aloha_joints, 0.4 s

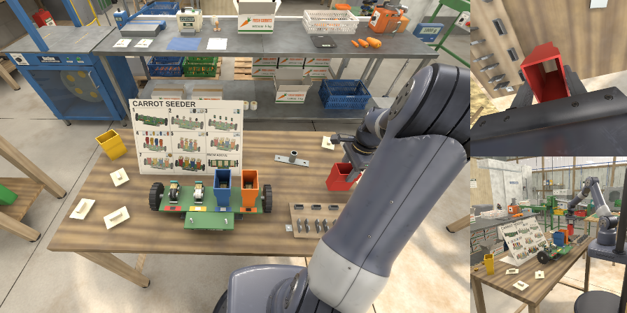R joints 28 38 86 0 57 60, 469 -218 121, -1 0 -100, 100 4 -1, 51. Torso joints 534. Base. Camera 19 155 716, 65 2 -76, 4 -100 0
[0.487, 0.661, 1.492, -0.007, 0.996, 1.045, 0.46, 0.534, 0.000, 0.000, 0.000]

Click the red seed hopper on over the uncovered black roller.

[0.378, 0.450, 1.719, -0.001, 0.981, 0.947, 0.38, 0.534, 0.000, 0.000, 0.000]
